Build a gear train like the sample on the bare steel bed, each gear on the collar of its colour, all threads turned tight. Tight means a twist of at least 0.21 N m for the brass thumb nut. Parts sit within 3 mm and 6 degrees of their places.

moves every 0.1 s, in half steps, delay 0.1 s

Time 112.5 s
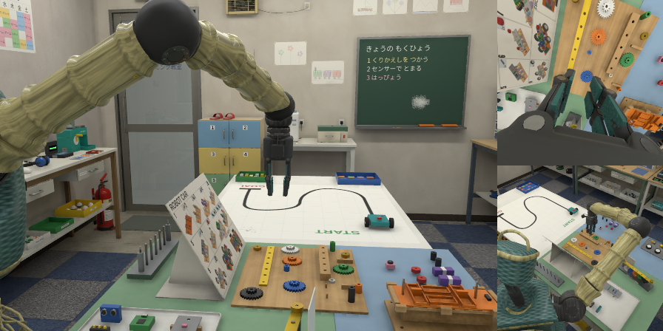C510 R525575545499600500599501489030e467481447

R594558428e517546485
R591560428e518546491
R590564430e521550497
R586570432e521550502
R580576438e522552507
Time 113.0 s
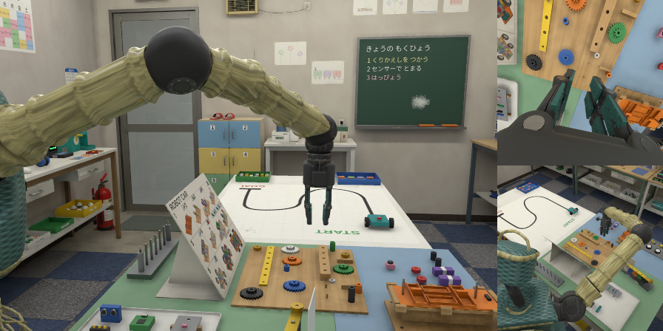C510 R550591526499600500599501489030e472494445

R570580446e521552512
R556580456e521550516
R539576471e518546517
R524570482e514540514
R511560491
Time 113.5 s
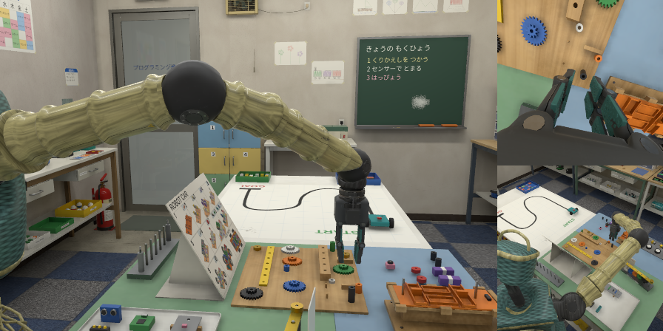C510 R565612514499600500599501489030e477507449

R502550497
R499534502
R499520502
R497510501
hold
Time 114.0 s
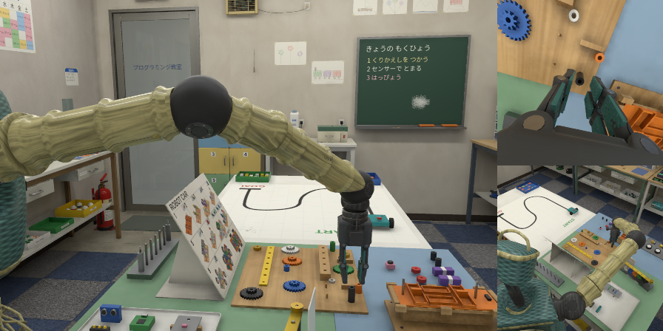C510 R566622513500600500599500489030e479511451

hold
hold
hold
R499514502
R497526501
R497530501
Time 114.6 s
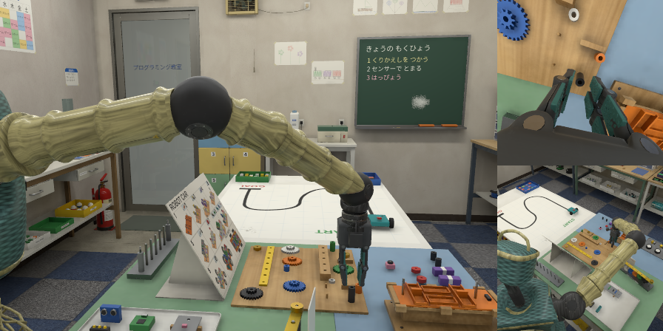C510 R566623514500600500599500489030e479512451

R499526502
R499524502
R499522502
R497518501
R497512501
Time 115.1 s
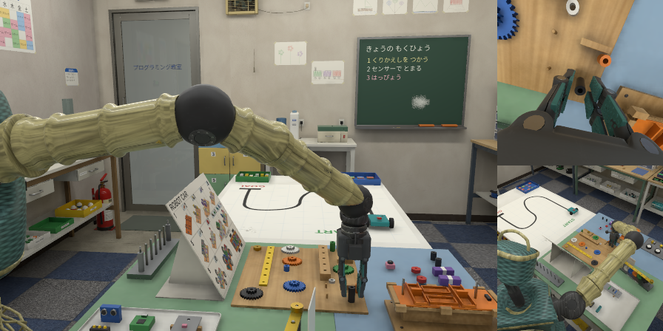C510 R566631514500600500599500489029e480515453

R499504502
hold
hold
R500498500500500500470
hold
